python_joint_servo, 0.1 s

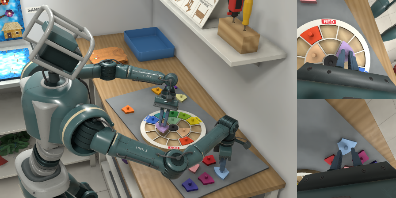R joints 63 42 -53 63 -115 96 54, 566 -378 61, 0 1 -100, -66 -75 -1, 28. L joints 80 2 -86 45 -74 91 -96, 508 -26 76, -37 -25 -90, -65 76 6, 11. Torso joints 370. Base. Camera -363 -1215 1179, 46 70 -55, 84 -55 1
right.servo_j([1.101, 0.740, -0.930, 1.094, -2.012, 1.671, 0.937])
right.gripper.move(0.028)
left.servo_j([1.392, 0.029, -1.505, 0.792, -1.290, 1.590, -1.671])
left.gripper.move(0.011)
torso.move(0.370)
base.move(0.000, 0.000, 0.000)

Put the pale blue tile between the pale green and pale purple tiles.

right.servo_j([1.100, 0.740, -0.930, 1.091, -2.013, 1.667, 0.935])
left.servo_j([1.390, 0.026, -1.506, 0.786, -1.291, 1.590, -1.678])
left.gripper.move(0.000)
